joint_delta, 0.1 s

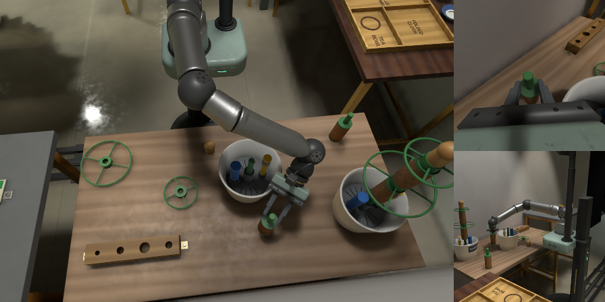R joints 1 83 65 77 56 -91 120, 698 220 138, 61 -50 -62, -63 -77 0, 35. Torso joints 595. Camera 891 48 980, -45 6 -89, 10 99 1

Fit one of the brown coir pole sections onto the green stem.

R502509492489493514498500
